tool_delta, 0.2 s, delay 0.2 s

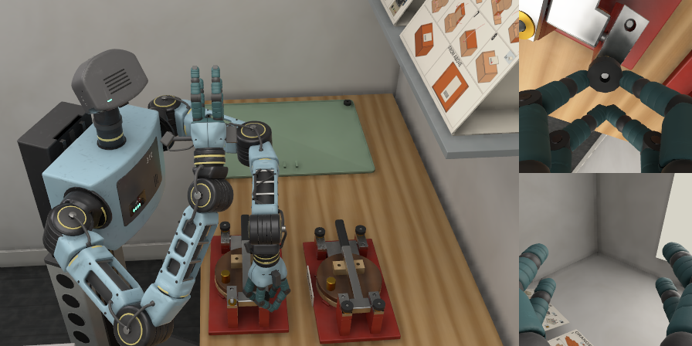R -102 602 1037, -3 -76 65, 3 -66 -76, 99, tips 19 -58 131, 19 58 131, -19 58 131, -19 -58 131. L 17 1157 960, 4 100 -7, 86 0 51, 21, tips 19 18 130, 19 -19 130, -19 -4 130, -19 6 130. Base. Camera 1282, 0 63 78, 100 0 0

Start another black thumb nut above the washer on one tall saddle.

R501499501500500500501t500500500m500499500 L511482499509500617485t500484493i501526488m500524484r500476485 B500500500
